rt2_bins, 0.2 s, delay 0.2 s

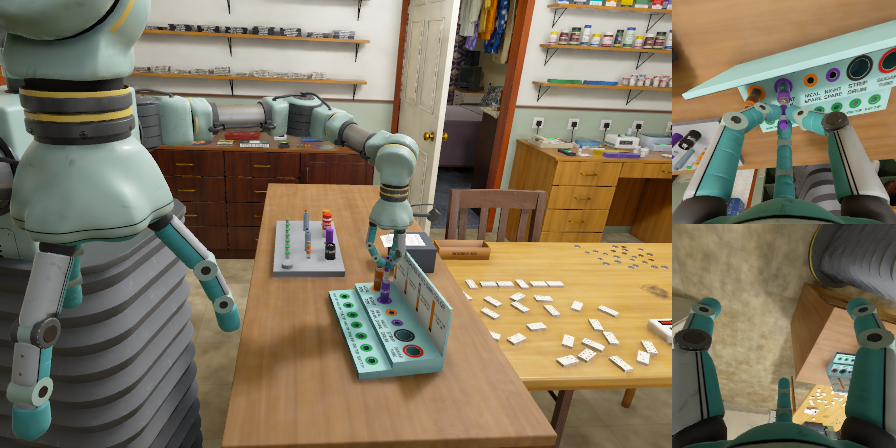R 379 -359 381, 0 0 -100, 0 100 0, 142, tips 0 -82 147, 71 41 147, -71 41 147. L 559 313 136, 1 0 -100, 60 -80 0, 6, tips 0 11 145, 10 -5 145, -9 -5 145. Base. Camera 579 -617 592, -14 92 -37, 98 17 4

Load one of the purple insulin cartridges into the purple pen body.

0 128 128 128 128 128 128 0 128 128 128 128 128 128 128 128 128 128 128 128 128 128 128 255 128 127 127 126 130 126 129 128 127 128 128 128
